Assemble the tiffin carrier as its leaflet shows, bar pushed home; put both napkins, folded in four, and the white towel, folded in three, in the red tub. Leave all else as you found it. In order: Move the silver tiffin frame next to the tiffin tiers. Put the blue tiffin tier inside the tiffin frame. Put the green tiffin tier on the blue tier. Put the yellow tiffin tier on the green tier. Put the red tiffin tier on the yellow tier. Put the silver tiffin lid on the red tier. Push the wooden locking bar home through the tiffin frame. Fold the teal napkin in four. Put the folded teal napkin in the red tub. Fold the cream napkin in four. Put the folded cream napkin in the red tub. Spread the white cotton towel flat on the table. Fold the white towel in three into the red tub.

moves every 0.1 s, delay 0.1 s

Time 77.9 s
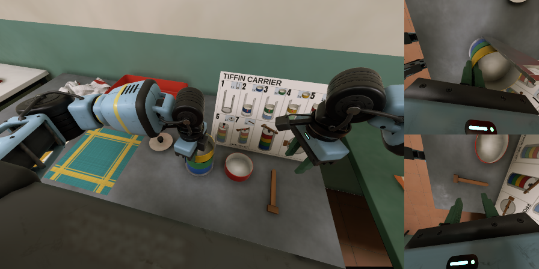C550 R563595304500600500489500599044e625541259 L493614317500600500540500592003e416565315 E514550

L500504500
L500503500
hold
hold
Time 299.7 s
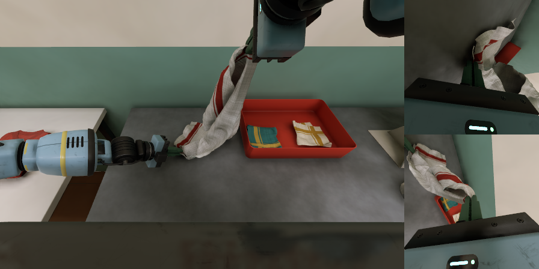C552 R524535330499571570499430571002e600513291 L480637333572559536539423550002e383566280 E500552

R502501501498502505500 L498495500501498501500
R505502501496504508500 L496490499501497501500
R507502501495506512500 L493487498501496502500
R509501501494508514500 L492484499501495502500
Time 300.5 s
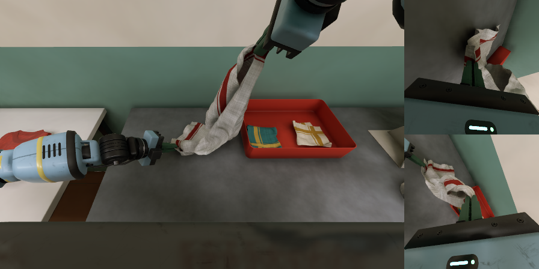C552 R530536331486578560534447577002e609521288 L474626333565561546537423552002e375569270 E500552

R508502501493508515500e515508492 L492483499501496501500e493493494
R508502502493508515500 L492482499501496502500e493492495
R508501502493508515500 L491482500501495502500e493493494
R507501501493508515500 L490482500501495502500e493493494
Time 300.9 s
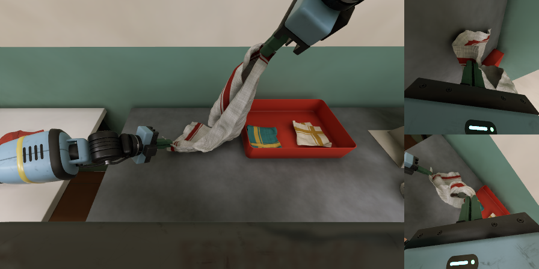C552 R533537332476580555551462577002e614523286 L471620332560562550536423553002e373567268 E500552

R507501501493508515500 L489479501501495503500e493490494
R506502501493509514500 L488478500501495503500e494489495
R507501501492509513500 L489477500501494502500
R508503501490509512500 L488479500500494502500
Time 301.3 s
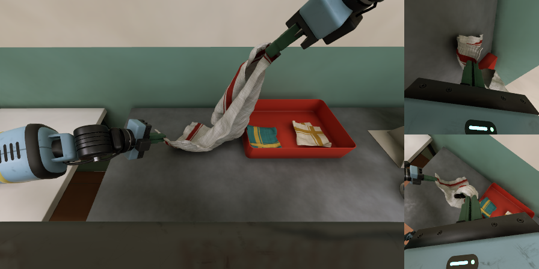C552 R536537332466579550567483572002e619528283 L466611332554563556534423554002e370563266 E500552

R507501501489509511500 L488477501500495502500
R507502500489510510500 L489478502500495502500
R507502500489510510500 L489478501500495502500
R507502500489510510500 L488478501501495503500
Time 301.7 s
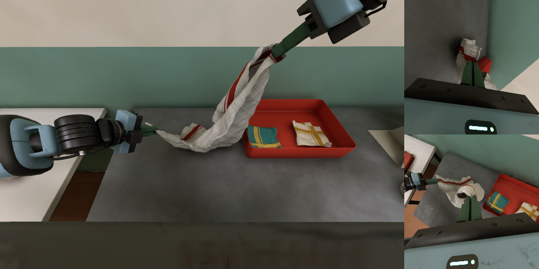C552 R540538333458581542579509561002e623532280 L460600333546565560532424557002e367558263 E500552

R506502500489510511500 L489477501501495503500
R506502500489510511500 L489478501500495502500
R506502500489509510500 L489478501500495502500
R506502500488509510500 L489477501501494502500
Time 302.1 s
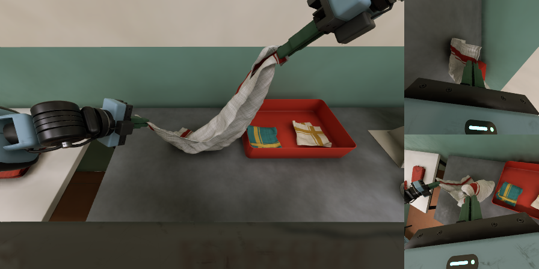C552 R542539333451580535583531546002e625534278 L455590333539566564530425559002e366554262 E500552

R505502500488510510500 L490477500501494503500e498487500
R505502500489511510500 L491477500500495503500
R506501500489511509500 L491477501500495502500
R505501500489511508500 L491476500500495501500
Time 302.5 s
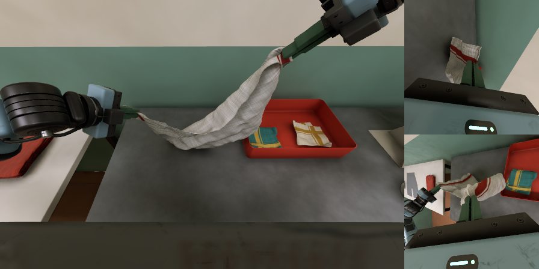C552 R545539332444578529583549526002e627537276 L451580333532567567528426561002e365548261 E500552

R504502500489512507500 L491477500499495501500
R504502500489513507500 L491477500498494501500
R505501500489513507500 L492477500498494501500
R505501500489512507500 L493476500498495500500
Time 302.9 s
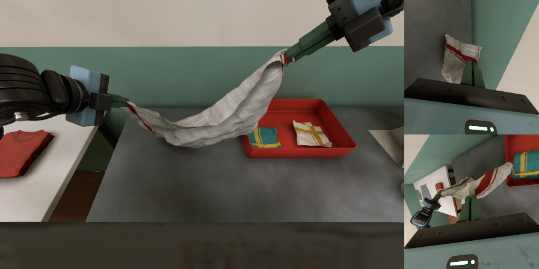C552 R546540332442577527580560505002e629537275 L448571333526569568525427564002e365545262 E500552

R504501500489512507500 L493476499498495500500
R504502500488512507500 L493476499498494501500
R505502500488513507500 L494476500498494501500e503487505
R505502501489513507500 L494476500498495501500e503487504
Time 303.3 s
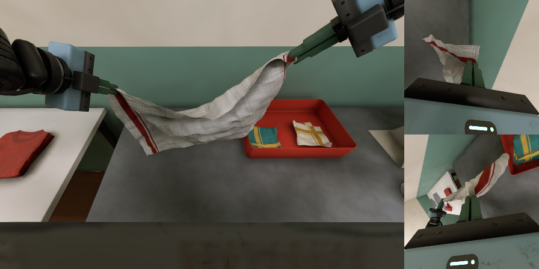C552 R549541333438575525571567476002e631538272 L445560332519571568519430568002e367540264 E500552

R504501500489512507500 L494477499498495500500e503487503
R504501500489512507500 L494477499498494500500
R504501500489512507500 L494476499499494501500
R504501500490512507500 L494476499499495501500
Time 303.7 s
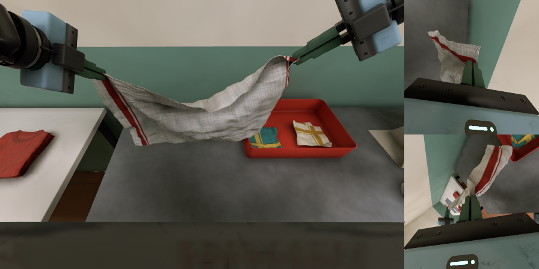C552 R550541333435572524559568456002e632539271 L442551332514573567514432571002e368535265 E500552

R504501500490511506500 L495479499498495500500
R503501500492508504500 L496484500499496500500
R502501500495506503500 L497490500
L498496500499499500500
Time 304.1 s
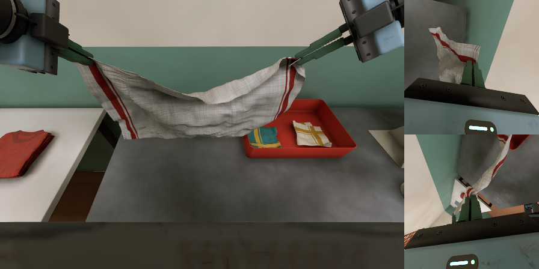C552 R552542333433570524546565440002e633540269 L440543332509574567510433573002e369531267 E500552

hold
hold
hold
hold
